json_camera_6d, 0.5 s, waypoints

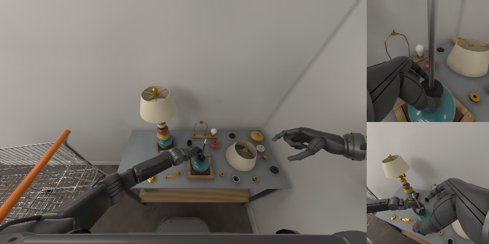R 299 76 364, -77 52 37, -9 -66 74, 38, tips 13 5 105, 12 74 105, 5 36 62, -9 34 55, -18 33 50. L 107 211 728, 60 66 45, -31 72 -62, 28, tips 14 -9 105, 12 -62 105, 6 -38 52, -8 -36 47, -18 -35 43. Base. Head 0 48. Camera 807, 0 -67 -74
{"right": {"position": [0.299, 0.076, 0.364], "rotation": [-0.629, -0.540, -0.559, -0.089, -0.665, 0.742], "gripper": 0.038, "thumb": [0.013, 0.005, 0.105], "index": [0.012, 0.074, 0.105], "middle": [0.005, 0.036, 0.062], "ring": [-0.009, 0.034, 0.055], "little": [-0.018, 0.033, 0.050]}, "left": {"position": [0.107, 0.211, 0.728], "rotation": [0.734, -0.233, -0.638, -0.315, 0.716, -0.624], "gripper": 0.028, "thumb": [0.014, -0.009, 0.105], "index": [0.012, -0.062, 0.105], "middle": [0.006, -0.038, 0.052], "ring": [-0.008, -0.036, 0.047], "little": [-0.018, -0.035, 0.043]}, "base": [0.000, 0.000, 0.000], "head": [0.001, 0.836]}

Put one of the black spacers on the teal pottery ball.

{"right": {"position": [0.299, 0.076, 0.364], "rotation": [-0.629, -0.540, -0.559, -0.089, -0.665, 0.742], "gripper": 0.038, "thumb": [0.012, 0.004, 0.105], "index": [0.012, 0.074, 0.105], "middle": [0.005, 0.037, 0.062], "ring": [-0.009, 0.034, 0.055], "little": [-0.017, 0.033, 0.050]}, "left": {"position": [0.107, 0.220, 0.737], "rotation": [0.736, -0.232, -0.636, -0.313, 0.716, -0.624], "gripper": 0.032, "thumb": [0.014, -0.006, 0.105], "index": [0.012, -0.065, 0.105], "middle": [0.006, -0.038, 0.052], "ring": [-0.008, -0.036, 0.047], "little": [-0.018, -0.034, 0.043]}, "base": [0.000, 0.000, 0.000], "head": [0.001, 0.836]}
